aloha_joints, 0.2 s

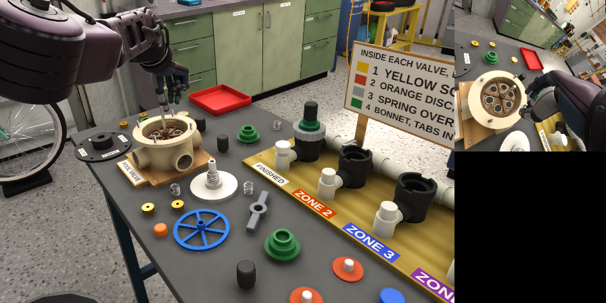R joints 15 67 -33 114 53 -49 17, 440 -271 171, 0 -1 -100, 93 37 0, 28, tips 12 19 104, 20 60 105, 5 59 105, -8 34 55, -18 32 49. Torso joints 821. Base. Camera -16 -810 471, 65 54 -53, 62 -78 -5
[0.263, 1.172, -0.579, 1.983, 0.917, -0.852, 0.293, 0.35, 0.012, 0.019, 0.104, 0.020, 0.060, 0.105, 0.005, 0.059, 0.105, -0.008, 0.034, 0.055, -0.018, 0.032, 0.049, 0.821, 0.000, 0.000, 0.000]

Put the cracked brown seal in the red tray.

[0.241, 1.017, -0.603, 1.971, 0.690, -0.923, 0.452, 0.35, 0.012, 0.019, 0.104, 0.020, 0.060, 0.105, 0.005, 0.060, 0.105, -0.008, 0.034, 0.055, -0.018, 0.032, 0.050, 0.821, 0.000, 0.000, 0.000]
